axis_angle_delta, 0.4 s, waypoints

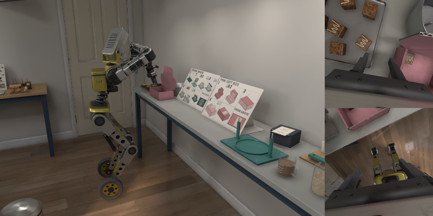R 240 37 256, 0 0 -100, 0 -100 0, 110. L 453 244 94, 32 6 -94, 20 -98 0, 57. Base. Camera -87 -2154 632, 23 92 -31, 97 -25 -1

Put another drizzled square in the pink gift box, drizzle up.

right position: 0.0 0.0 0.0
left position: -3.5 13.6 -1.0; rotation: -0.03 0.02 1.00 2.5; gripper: 6.1
base: 0.0 0.0 0.0
